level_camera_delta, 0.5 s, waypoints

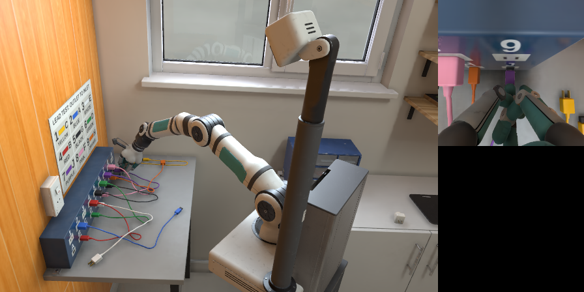R -410 906 1382, -56 83 1, 67 44 60, 22, tips 0 24 108, -23 9 81, 14 20 147, 4 -8 128, -24 -8 146. Base. Camera 944, 3 48 88, 100 -5 0

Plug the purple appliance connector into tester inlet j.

R505502501500500499504t500505491i503498513m497496500r505497494l505501500 B500500500
